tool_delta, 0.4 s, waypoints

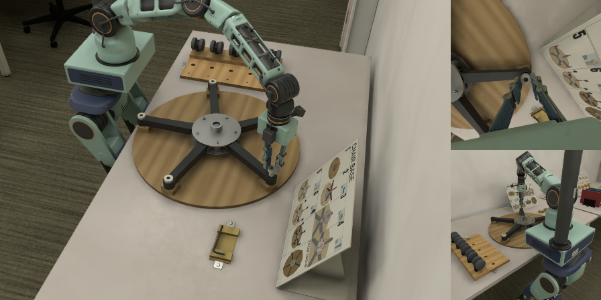R 155 1017 980, 0 100 0, 79 0 -61, 24. Base. Camera 1116, 1 70 71, 100 -1 0

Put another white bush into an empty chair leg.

R501501506500500500488 B500500500
